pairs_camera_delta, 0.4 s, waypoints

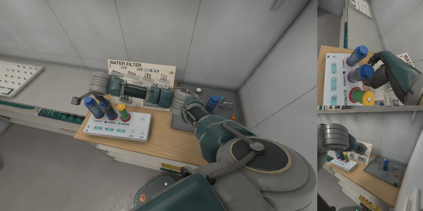R -292 -24 654, 2 55 83, -70 -59 40, 49, tips 15 15 124, 23 79 125, 6 80 126, -10 40 61, -22 40 55. Base. Head -27 56. Camera 738, 0 -56 -83

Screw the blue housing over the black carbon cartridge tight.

position x=+1 y=+0 z=+0 rotation rx=-0.8 ry=-27.3 rz=-39.8 grip=+1 thumb thumb_x=+0 thumb_y=+0 thumb_z=+0 index index_x=+0 index_y=+0 index_z=+0 middle middle_x=+0 middle_y=+0 middle_z=-1 ring ring_x=+0 ring_y=+0 ring_z=+2 little little_x=+0 little_y=+0 little_z=+2 | base forward=+0 left=+0 turn_left=+0.0 | head pan=+0.1 tilt=+0.0
